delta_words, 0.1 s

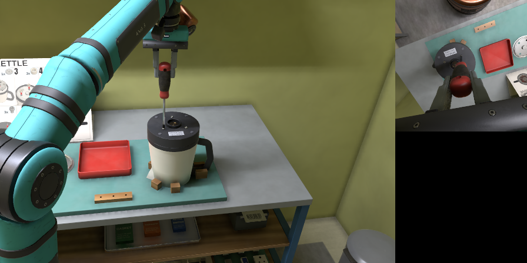R -58 417 922, 0 100 0, -100 0 -9, 31. Base. Camera 811, 4 54 84, 100 -7 0

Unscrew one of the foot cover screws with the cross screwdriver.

R right 1 down 2 away 1 ccw 35 close 9 B500500500
